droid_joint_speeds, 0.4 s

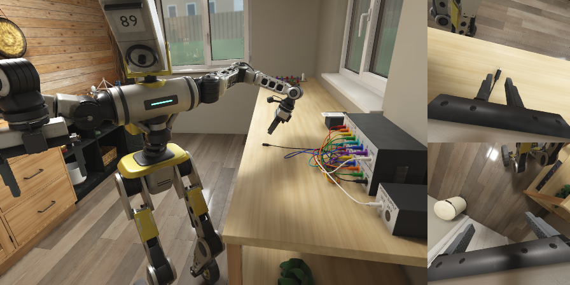R joints -6 108 26 121 -64 97 -142, 314 -343 260, 0 0 -100, 0 100 0, 110. L joints 79 121 -97 99 104 -100 20, 88 539 84, -36 -35 -87, -69 73 -1, 28. Torso joints 354. Base. Camera 881 -295 507, -78 49 -38, 56 83 -6

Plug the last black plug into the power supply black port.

[0.00, 0.00, 0.00, 0.00, 0.00, 0.00, 0.00, 0.00, -0.02, -0.01, -0.12, 0.08, -0.09, 0.15, -0.09, 0.74, 0.000, 0.000, 0.000, 0.000]
